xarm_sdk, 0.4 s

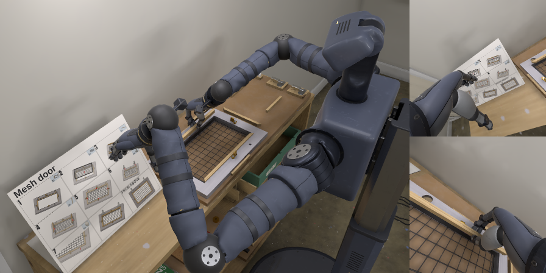R 581 -59 941, 0 -1 -100, 100 -10 0, 7, tips 15 36 124, 24 57 125, 7 58 125, -10 42 56, -22 42 51. L 481 374 1168, 0 0 -100, -100 0 0, 96, tips 15 12 123, 21 -106 124, 4 -106 125, -13 -107 122, -28 -104 102. Base. Camera -81 951 1954, 39 -64 -66, -85 -52 0
right.set_servo_cartesian([580.9, -58.8, 940.8, 179.8, 0.3, 84.5])
right.set_gripper_position(61)
right.move_thumb(15.0, 35.6, 124.1)
right.move_index(24.1, 57.3, 125.5)
right.move_middle(7.0, 57.6, 125.2)
right.move_ring(-10.0, 42.0, 56.2)
right.move_little(-21.9, 42.0, 51.0)
left.set_servo_cartesian([481.4, 373.7, 1168.4, 179.9, 0.0, -89.9])
left.set_gripper_position(850)
left.move_thumb(15.1, 12.0, 123.1)
left.move_index(21.1, -105.7, 124.2)
left.move_middle(4.0, -106.2, 125.3)
left.move_ring(-12.5, -106.9, 121.5)
left.move_little(-28.1, -104.4, 102.2)
base.move(0.0, 0.0, 0.0)

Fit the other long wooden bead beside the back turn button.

right.set_servo_cartesian([577.9, -63.6, 932.2, 177.3, 1.4, 83.9])
right.set_gripper_position(0)
right.move_thumb(16.8, 52.4, 118.0)
right.move_index(22.5, 49.4, 122.5)
right.move_middle(5.8, 49.5, 121.5)
right.move_ring(-10.5, 41.5, 56.8)
right.move_little(-21.5, 42.0, 50.9)
left.set_servo_cartesian([481.5, 373.7, 1168.3, 179.9, 0.0, -89.9])
